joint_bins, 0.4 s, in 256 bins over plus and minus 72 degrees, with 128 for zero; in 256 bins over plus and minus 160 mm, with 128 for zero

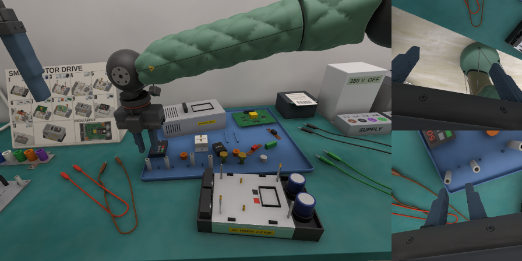R joints 114 -4 -106 78 -62 79 -87, 717 311 942, -1 -1 -100, -28 -96 1, 27. L joints 2 123 22 116 130 -95 33, 532 446 1182, 0 0 -100, 0 -100 0, 110. Torso joints 474. Camera 278 228 1251, 84 -10 -53, -16 -98 -7

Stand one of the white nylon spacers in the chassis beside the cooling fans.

126 126 127 125 127 127 127 63 128 128 128 128 128 128 128 255 128
